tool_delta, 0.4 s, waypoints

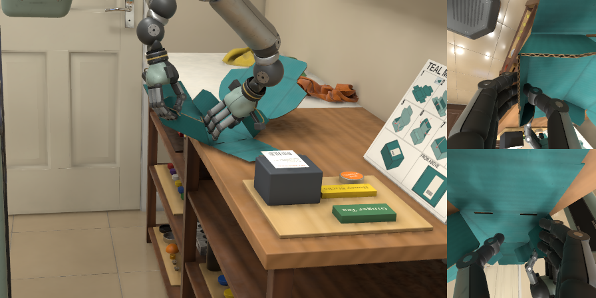R 25 561 1870, -46 77 45, -69 1 -72, 60, tips 0 -40 145, 23 38 147, 0 38 146, -23 35 147. L -115 553 1936, 29 94 -16, 81 -15 57, 0, tips 0 10 144, 23 -5 145, 0 -5 145, -23 -5 145. Base. Camera 1489, 2 32 95, 100 -5 0

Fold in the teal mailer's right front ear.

R486519512495500495501t500500500i500500500m500500500r500503500 L500500501500500499500t500481490i500511494m500511495r500515492 B500500500
